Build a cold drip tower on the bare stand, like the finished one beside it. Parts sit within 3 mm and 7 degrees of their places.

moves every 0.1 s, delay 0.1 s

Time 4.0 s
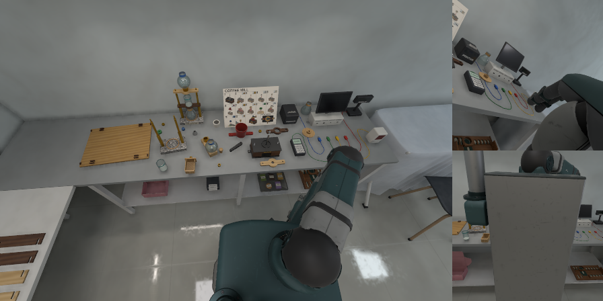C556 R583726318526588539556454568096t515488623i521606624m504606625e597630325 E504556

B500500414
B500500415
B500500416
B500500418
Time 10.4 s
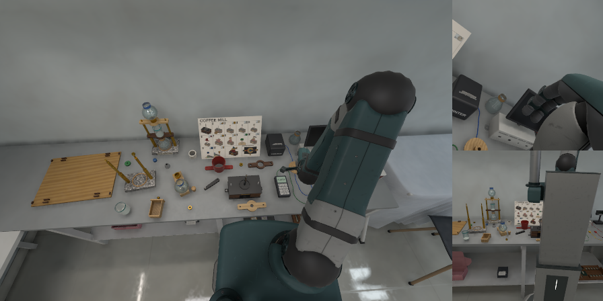C556 R586689367516596521529475592061t515510624i521585625m504585625e568557316 E504556

R512484547499488486500
R512485546500488485500
R512486545500488485500
R512486544500488485500
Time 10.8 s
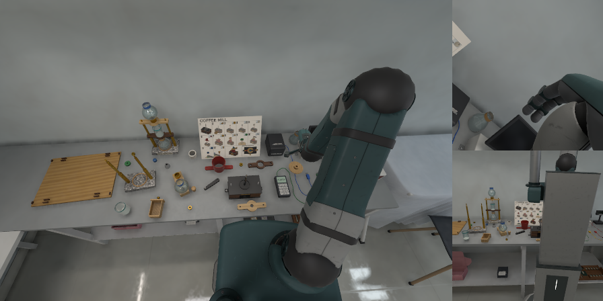C556 R592682387531592524507473596062t515509624i521585625m504585625e566558317 E504556

R512486544500489484500
R512485545500489484500
R512486545500490484500
R512486546500490484500
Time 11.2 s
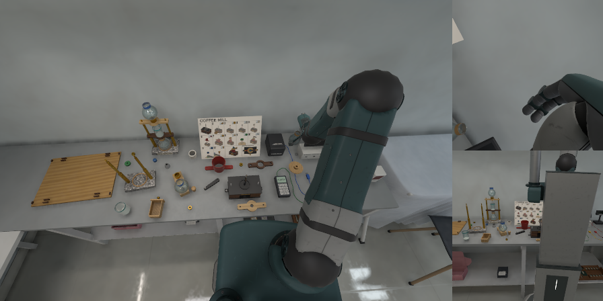C556 R598675407547583530485475596062t515508624i521585625m504585625e566562321 E504556

R512486546500490484500
R513486546500491483500
R513486545500491483500
R512486546500491483500
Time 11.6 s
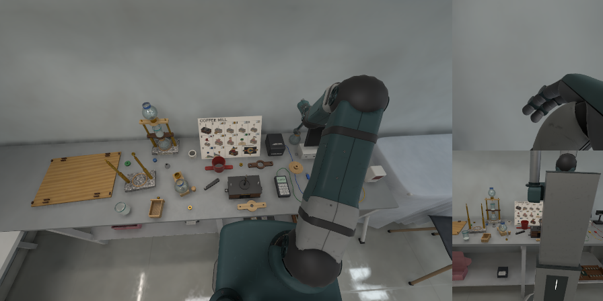C556 R605669426561570537466482592062t515508624i521585625m504585625e567569327 E504556

R512486546500492483500
R513487545500492483500
R512488542500493484500
R510489537501494486500
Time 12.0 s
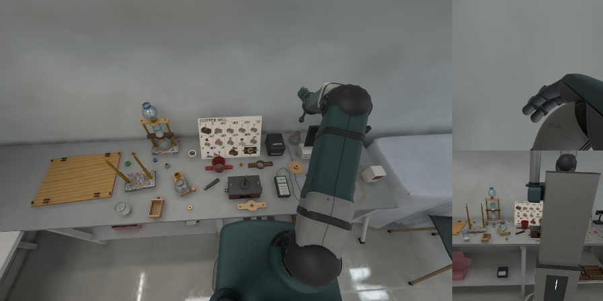C556 R611662446572554544452493587062t515508624i521585625m504585625e568580333 E504556

R507492527501496490500
R504495518500497493500
R502497508500498496500
hold
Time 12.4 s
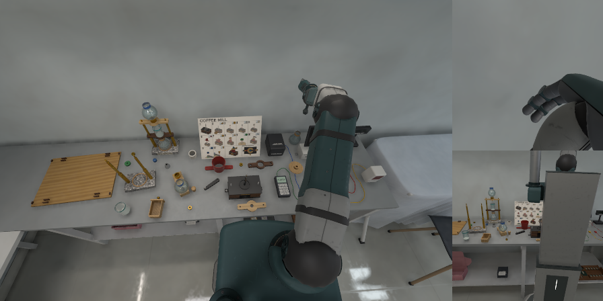C556 R614659457576543549446500584062t515508624i521585625m504585625e568587336 E504556

R499500500
hold
R500501500
R500502500
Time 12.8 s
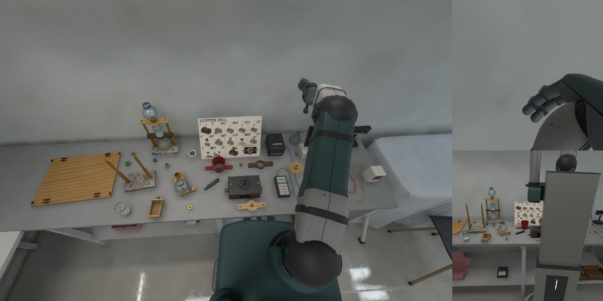C556 R614659457576543549446500584062t515508624i521585625m504585625e568588336 E504556

R500505500e500505500
R500509500e500509500
R500513500e500513500
R500515500e500516500
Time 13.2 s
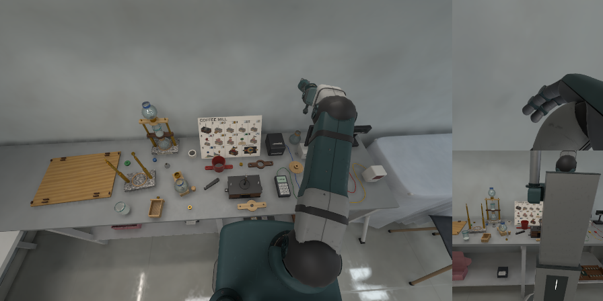C556 R614660457576543549446500584062t515508624i521585625m504585625e568589336 E504556

R500519500e500519500
R500522500e500521500
R500524500e500523501
R501524500e500523500
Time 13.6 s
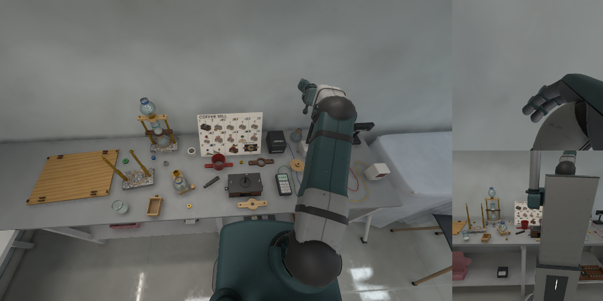C556 R614660457576543549446500584062t515508624i521585625m504585625e568590336 E504556

R501521500e500522500
R500521500e500521500
R500519500e500520500
R500519500e500520500
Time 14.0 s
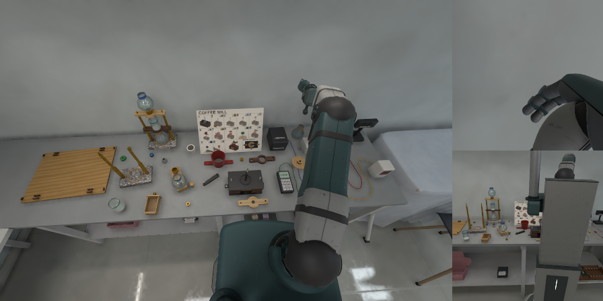C556 R614661457576543549446500584062t515508624i521585625m504585625e568590336 E504556

R500520500e500521500
R500522499e500521500
R500521500e500521500
R500521500e500521500
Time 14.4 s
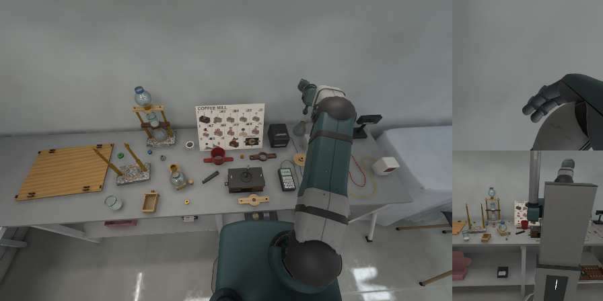C556 R614661457576543549446500584062t515508624i521585625m504585625e568590336 E504556

R500521500e500521500
R500520500e500520500
R500519500e500519500
R500520500e500520500
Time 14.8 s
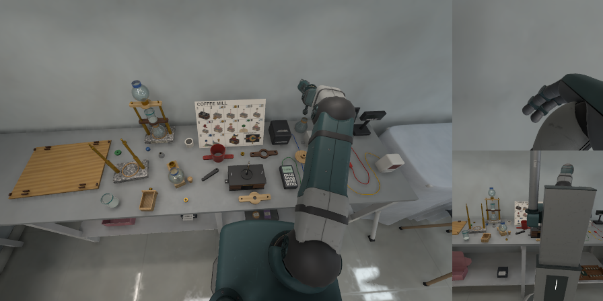C556 R614661457576543549446500584062t515508624i521585625m504585625e568589336 E504556

R500520500e500520500
R500520500e500520500
R500519500e500519500
R500518499e500518500
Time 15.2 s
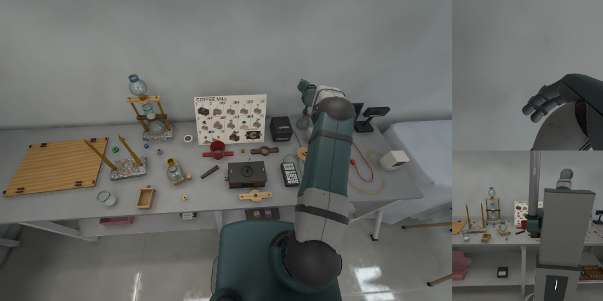C556 R614661457576543549446500584062t515508624i521585625m504585625e568590336 E504556

R500518500e500519499
R500520500e500521500
R500522500e500522500
R500523500e500522500
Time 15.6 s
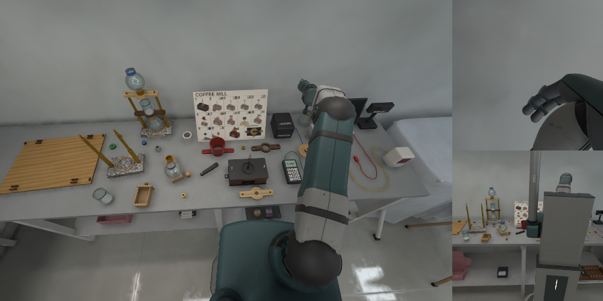C556 R614661457576543549446500584062t515508624i521585625m504585625e568590336 E504556

R500521500e500521500
R500520500e500520500
R500519500e500519500
R500518500e500518500
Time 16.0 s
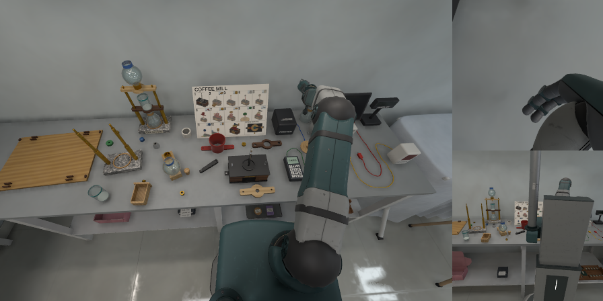C556 R614661457576543549446500584062t515508624i521585625m504585625e568590336 E504556

R500518500e500518500
R500519499e500519500
R500520500e500520500
R501518500e500519500
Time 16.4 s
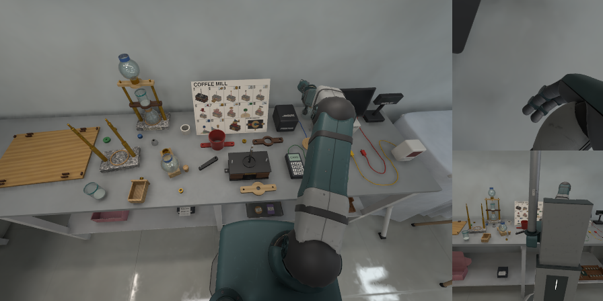C556 R614661457576543549446500584062t515508624i521585625m504585625e568590336 E504556

R500518500e500519500
R500520500e500520500
R500519500e500520500
R500518500e500519499
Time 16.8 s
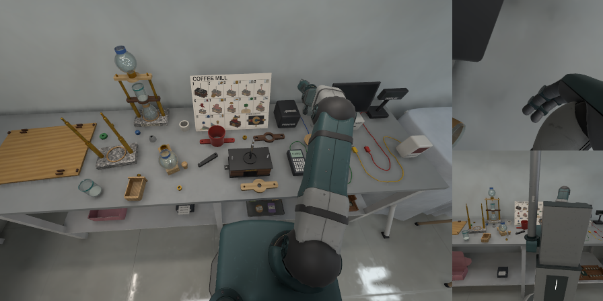C556 R614661457576543549446500584062t515508624i521585625m504585625e568590336 E504556

R500515500e500518499
R500512500e500514499
R500508500e500509500
R500505499
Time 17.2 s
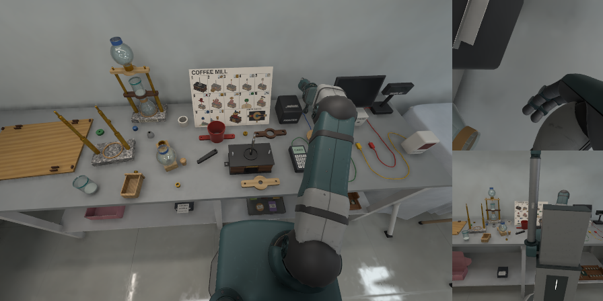C556 R614659457576543549446500584062t515508624i521585625m504585625e568588336 E504556

hold
hold
hold
hold
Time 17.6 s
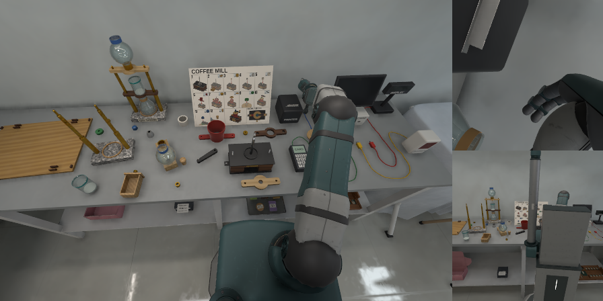C556 R614659457576543549446500584062t515508624i521585625m504585625e568588336 E504556

R506506502500501500500
R512512505
R516516506500502500500
R517518506500502500500
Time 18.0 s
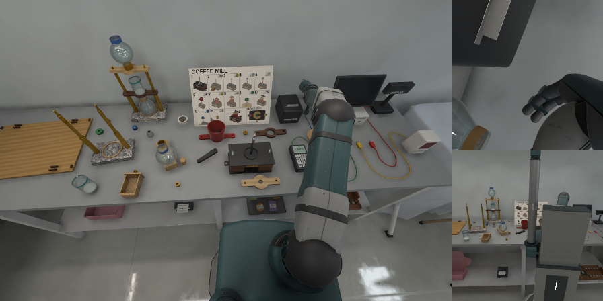C556 R618663458577543548447500585062t515508624i521585625m504585625e570594337 E504556

R517518506500502500500
R517519507500502500500
R515518506
R512517505501501500500
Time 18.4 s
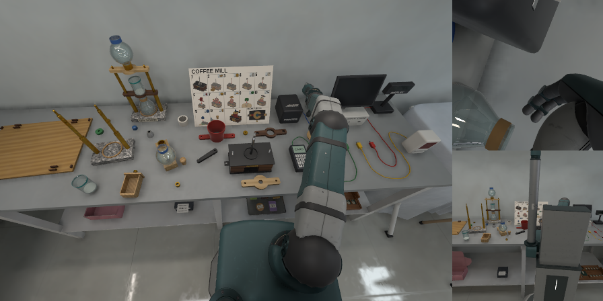C556 R625671461578543545450500586062t515508624i521585625m504585625e573606339 E504556

R509514505501501500500
R506512504
R503507502
hold
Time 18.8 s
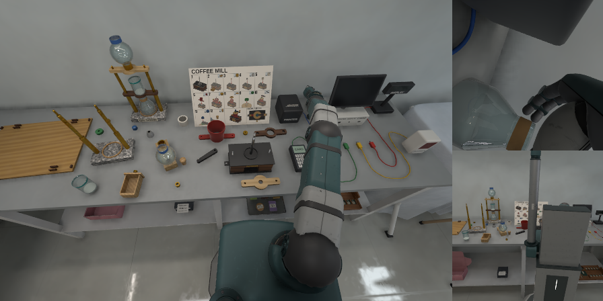C556 R628676463579543545451500587062t515508624i521585625m504585625e574615339 E504556

hold
Rt500506500i500494500m500494500
Rt500512500i500488500m500488500
Rt500512500i500488500m500488500
Rt500511500i500488500m500488500
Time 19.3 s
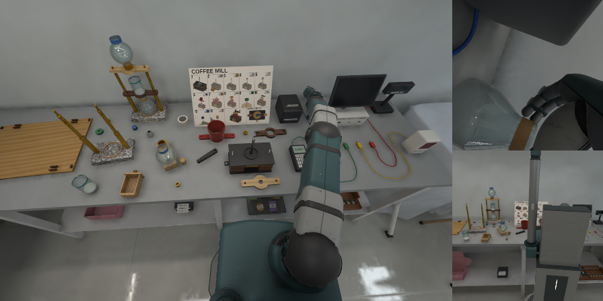C556 R628676463579543545451500587046t515516625i521577625m504577625e574615339 E504556

Rt500510500i500488500m500488500
Rt500499500i500499500m500499500
Rt501510497i500495498m500499498
Rt502523494i499489496m500496497
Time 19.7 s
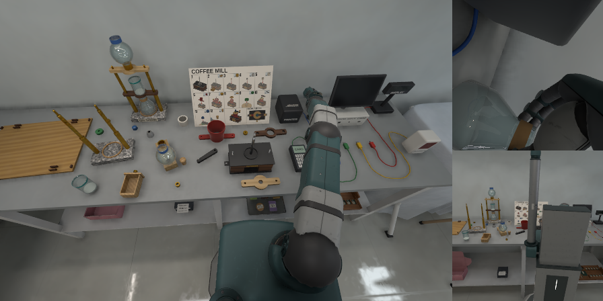C556 R628676463579543545451500587037t515519625i521571626m504571626e574615339 E504556

Rt502529491i499483495m500492497
R500495500t502527492m500491497
R500490500t502528492i500481495m500489497
R500487500
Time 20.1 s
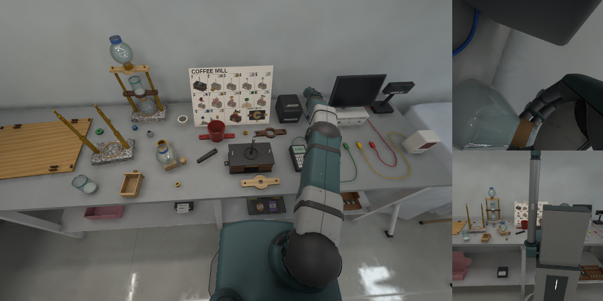C556 R628675463579543545451500587034t515522624i521571625m504571625e574614339 E504556

R500488500
R500493500
hold
hold
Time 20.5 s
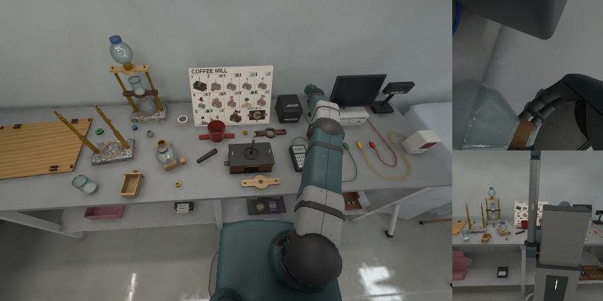C556 R628671463579543545451500587034t515522624i522570625m504570625e574611339 E504556

hold
R497491499
R494481499500499500500
R488470498500498500500
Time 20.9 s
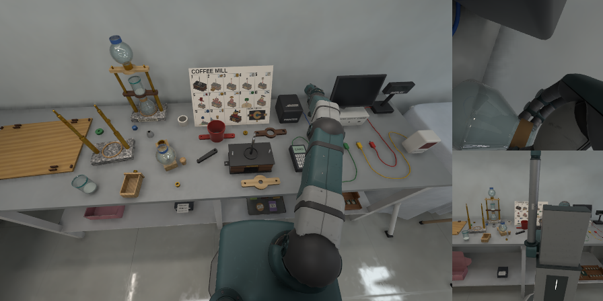C556 R627669462578543545450499587034t515522624i522570625m504570625e573607338 E504556

R482464497499498500500
R476460495500497500500
R472458492500497500500
R469459486500497500500
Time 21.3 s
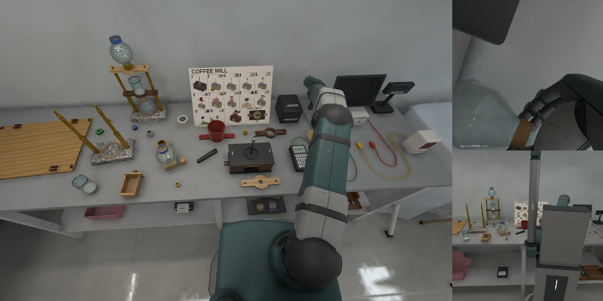C556 R620656461577543547448500585034t515522624i522570625m504570625e570593337 E504556

R468462479499497500500
R465466474499496500500
R462470471500496500500
R460476469500496500500
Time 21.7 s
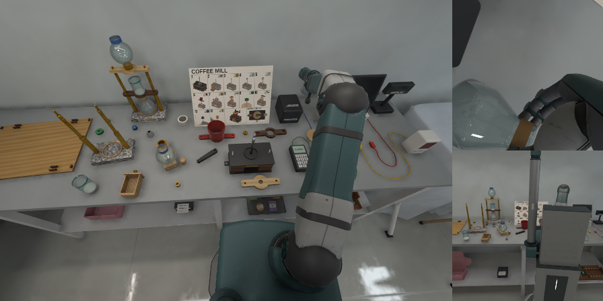C556 R604638452574542552443500582034t515522624i522570625m504570625e562567326 E504556

R458481468500495500500
R457484468499495500500
R456485469499494500500
R455486469500494500500
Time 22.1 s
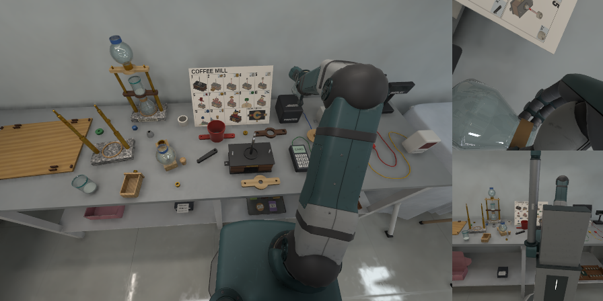C556 R586630439570542557436500577034t515522624i522570625m504570625e554552315 E504556

R454488470500493501500
R452491472499493501500
R451494474499492500500
R449497477500491500500
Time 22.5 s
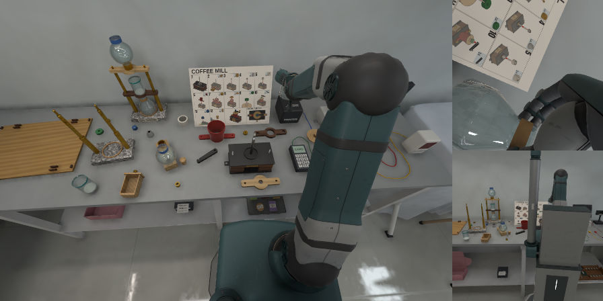C556 R566625426564543564429500570034t515522624i522570625m504570625e547543304 E504556

R448499478500491500500
R447500479500491500500
R446501480500490500500
R446502480499490500500
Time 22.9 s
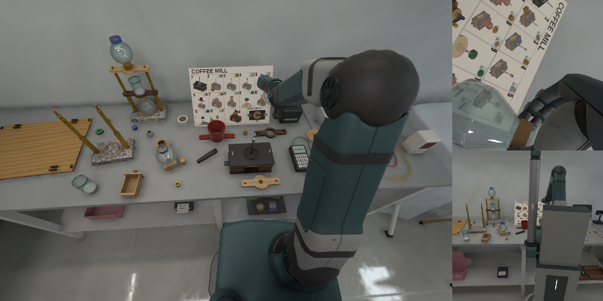C556 R544625417555542572420500560034t515522624i522570625m504570625e542540297 E504556

R446502480499490500500
R447501480500490501500
R446502480500489501500
R446502480500489500500
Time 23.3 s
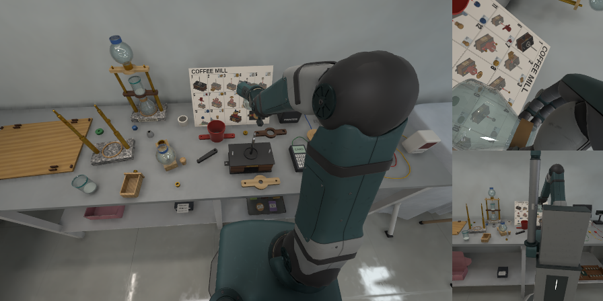C556 R521625409543543579412500548034t515522624i522570625m504570625e537538292 E504556

R446502480500489500500
R446501480500489500500
R446501479499489500500
R446501479499489500500
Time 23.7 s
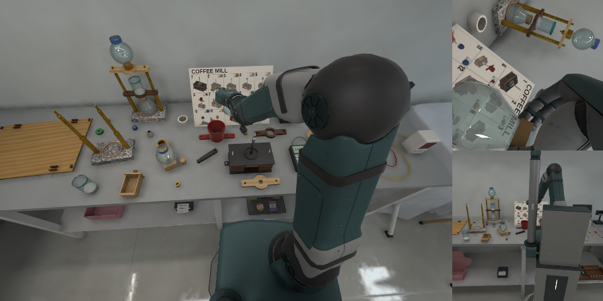C556 R499626401530543585406500533034t515522624i522570625m504570625e532537289 E504556

R446501479500489500500
R446502479500489500500
R446502479500489500500
R446502479500489501500
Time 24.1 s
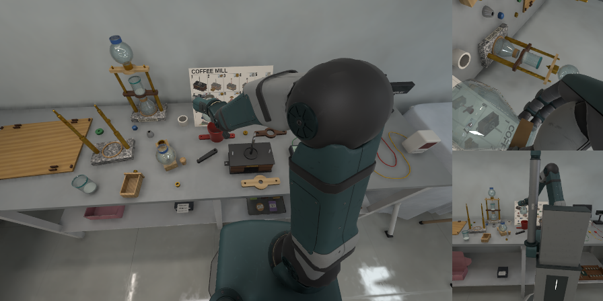C556 R476627392516543589402501517034t515522624i522570625m504570625e527538288 E504556

R446501479500489501500
R446501479500489500500
R446502479500490500500
R446503479500490500500
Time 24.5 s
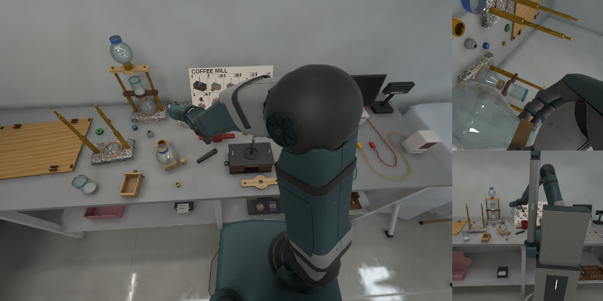C556 R453628384502543590400501502034t515522624i522570625m504570625e520540289 E504556

R446503479500490500500
R447505479500491500500
R447507480500491501500
R446509480500491501500
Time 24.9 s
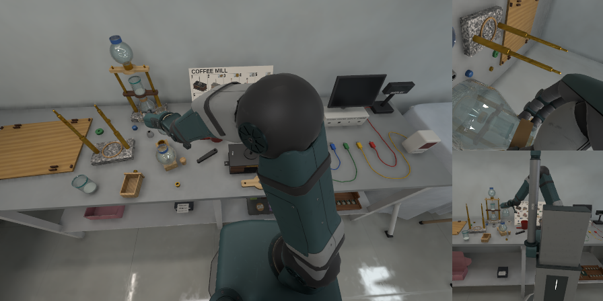C556 R431630376490543590401501488034t515522624i522570625m504570625e511544290 E504556

R447510480500491500500
R447511481500492500500
R448513481500492501500
R448515481500493501500
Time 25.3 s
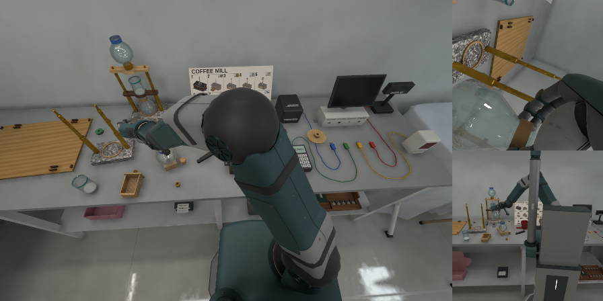C556 R408634369479543588403500477034t515522624i522570625m504570625e499551291 E504556

R448516481500493500500
R449516482500493500500
R449517482500494500500
R449517483500494501500
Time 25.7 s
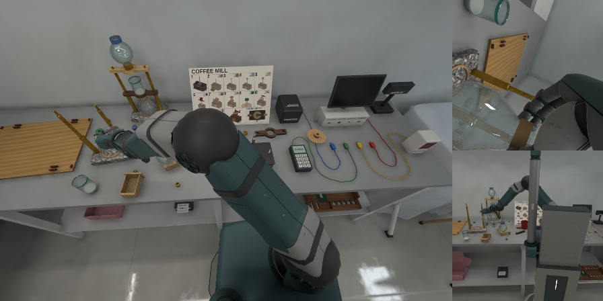C556 R386641362470543585406500467034t515522624i522570625m504570625e487562292 E504556

R450518487500495501500
R454522497
R461525510
R472525522
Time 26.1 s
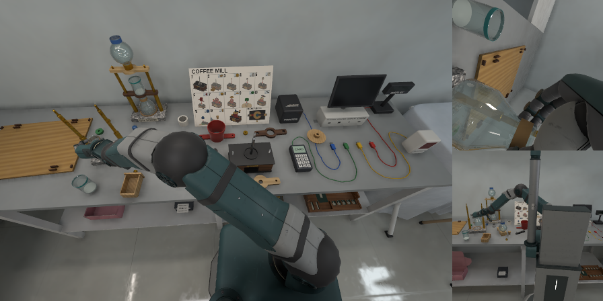C556 R366650359465544583408500461034t515522624i522570625m504570625e476580294 E504556

R483523529501502500500
R490521533501503500500
R493520533500503501500
R495516527500503501500
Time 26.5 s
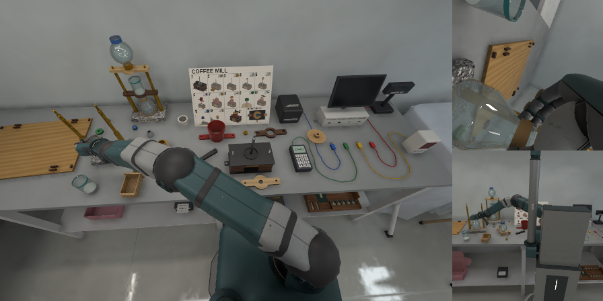C556 R359660371468543584407500464034t515522624i522570625m504570625e471599300 E504556

R497510519t503528491i498481494m501490497
R500504510
R501501504
R501499501500500500500
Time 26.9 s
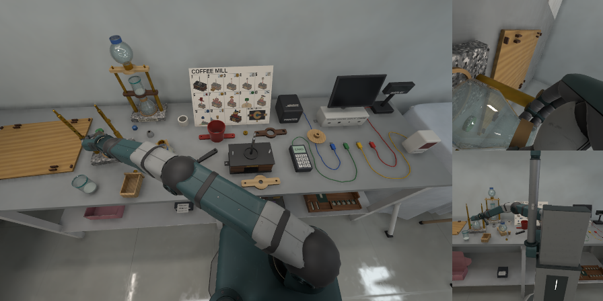C556 R358664378470543585406500467033t516522624i520570625m504570625e471607302 E504556

hold
hold
R501501500501500500500
R502503499
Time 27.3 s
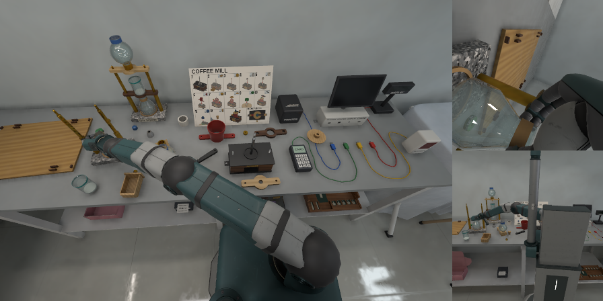C556 R358664378470543585406500467033t516522624i520570625m504570625e471607302 E504556

R503505499502499499500
R502505499
R501505499
R501505500
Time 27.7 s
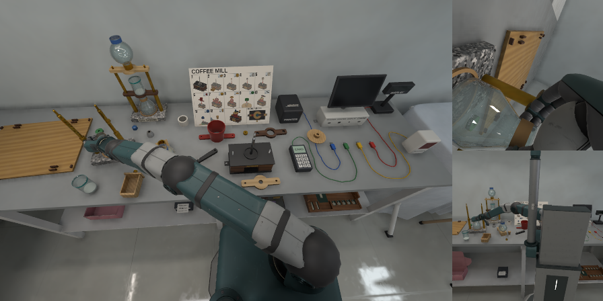C556 R358667378470542586406502466033t516522624i520570625m504570625e471607302 E504556

R501505500
R501504500t501528492
hold
R500500500
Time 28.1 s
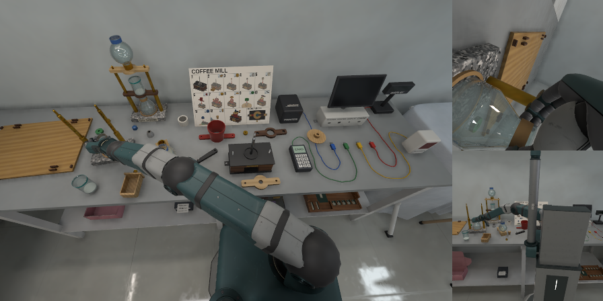C556 R359668377470542586406502466034t516522624i520570625m504570625e471608302 E504556

hold
Rt500524493i500484495m501492497
Rt500510498i500493499m500497499
R500500500t500499500i500501500m500501500
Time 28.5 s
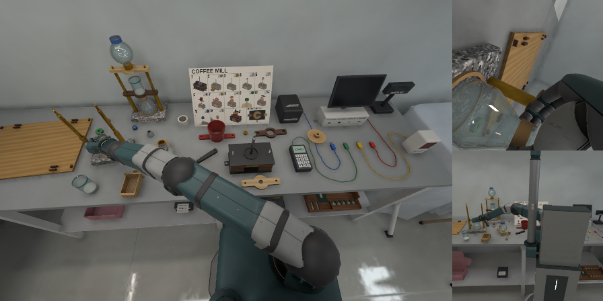C556 R358669378470542586406502466034t516521624i520570625m505570625e471609302 E504556

Rt500497500i500503500m500503500
Rt500496500i500505500m500505500
Rt500487500i500514500m500514500
Rt500477500i500524500m500523500
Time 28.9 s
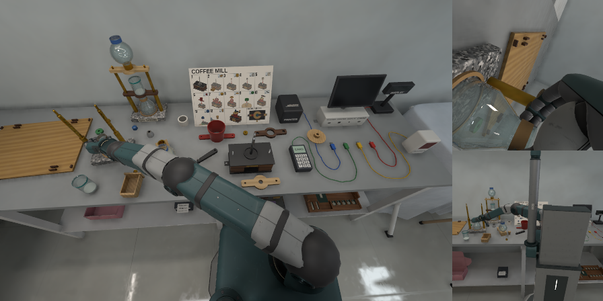C556 R358669378470542586406502466043t516517624i520575625m504575625e471609302 E504556

Rt500479500i501522500m500520500
Rm500514500
hold
hold
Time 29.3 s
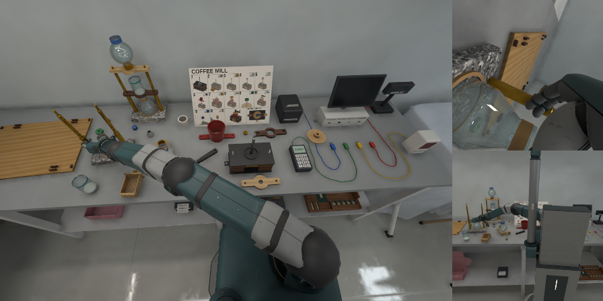C556 R358669378470542586406502466089t515495624i521599626m504598626e471609302 E504556

Rt500501500
R501499500
hold
R500498500
